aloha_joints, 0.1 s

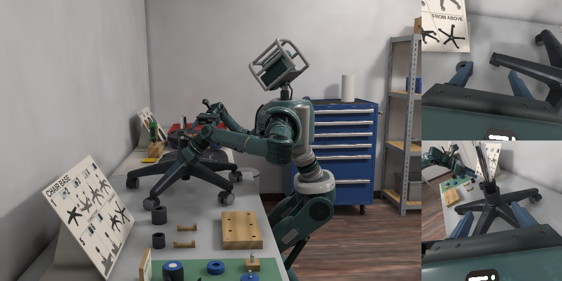R joints 43 38 -23 121 -90 68 -17, 435 -60 1006, 25 89 -37, 96 -27 1, 84. L joints 115 96 -111 130 -118 57 41, 448 380 924, 73 -2 -69, -3 -100 1, 78. Torso joints 278. Base. Camera 13 1789 1326, 19 -96 -20, -98 -19 -3
[2.010, 1.679, -1.935, 2.275, -2.052, 0.987, 0.714, 0.71, 0.749, 0.664, -0.404, 2.119, -1.567, 1.179, -0.295, 0.77, 0.278, 0.000, 0.000, 0.000]

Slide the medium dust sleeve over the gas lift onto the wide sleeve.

[1.956, 1.678, -1.977, 2.186, -2.166, 0.960, 0.811, 0.71, 0.748, 0.663, -0.403, 2.118, -1.568, 1.180, -0.296, 0.77, 0.278, 0.000, 0.000, 0.000]
